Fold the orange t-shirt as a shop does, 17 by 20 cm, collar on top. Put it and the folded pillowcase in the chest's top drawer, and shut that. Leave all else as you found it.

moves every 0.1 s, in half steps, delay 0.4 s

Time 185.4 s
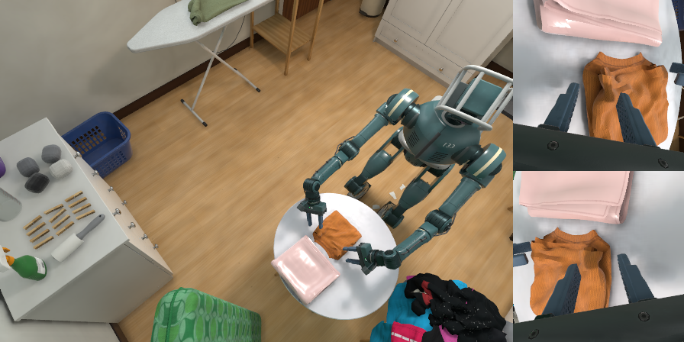C562 R582847355519574436423552537046e623814444 L612847323438574526471448580047e708811352

R505510495 L497510505
R503510495 L497510505
R502512498 L499512504
R502510498 L498510502
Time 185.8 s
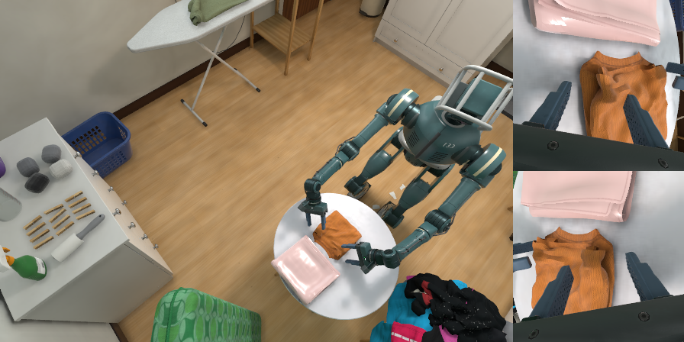C562 R583847354519573435424553537065e624816444 L612848324437573526472447580065e708812352

R502508498 L498506502
L498506502
R500502500
hold
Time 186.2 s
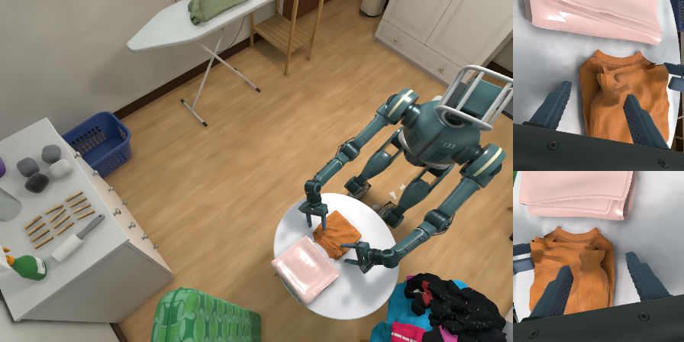C562 R584850353519572434424554537065e625817444 L611850325436572527472446579065e708813353

hold
R502502498500500498494 L497508505500500502494
R503504495500500498487 L495508505500500502487
R505504493 L493506507
R505502493500500500493 L493504507502500500493
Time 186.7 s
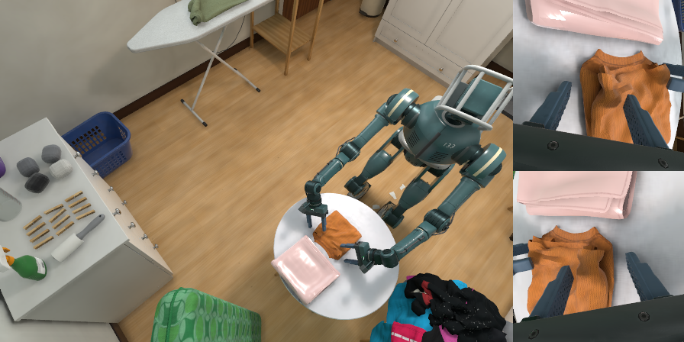C562 R585851353519572434424554537065e625817444 L611850325436572526472446580064e708813353

R505504493 L493506507
R505504495500500500493 L495504505500500500493
R505506495 L493506507
R505506495500500500490 L495504505500500500491
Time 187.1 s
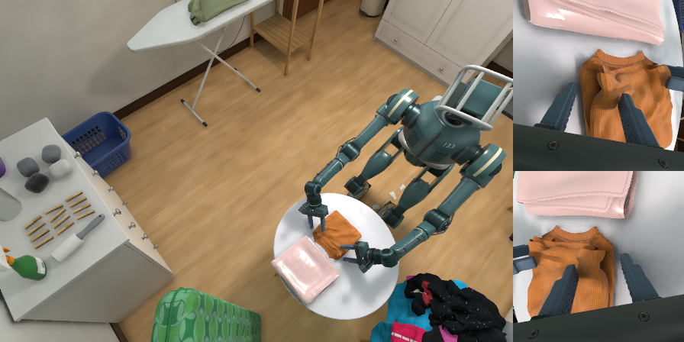C562 R585851353520572434425555537052e626817444 L610851326436572526472447580051e708813354

R505506493500500500490 L495506505
R505504495500500500493 L494504503500500502493
R505504495 L495506505
R505506495500500500490 L495506505500500500493
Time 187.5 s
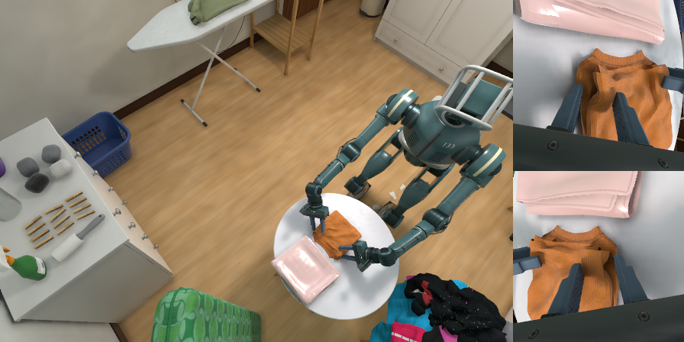C562 R586852351520572434425555537038e626817443 L609852327436572526472446580037e707813355

R501506496 L496506503
R500506498500500500493 L498506500500500500494
R496506501 L499508496
R496506501 L501506494
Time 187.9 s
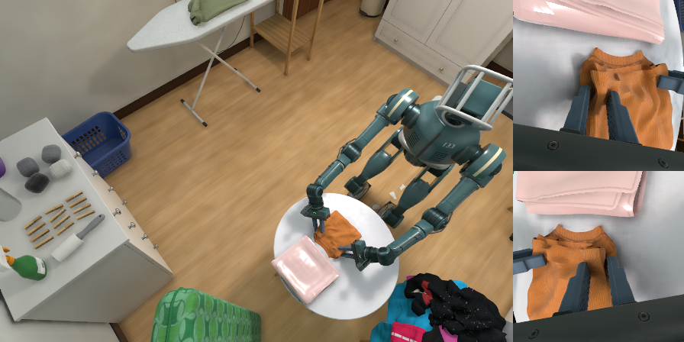C562 R587853350520572434425555537022e627817442 L608853328436572526472446579022e706813355

R494506501
L501506496
hold
R500502500500500502495
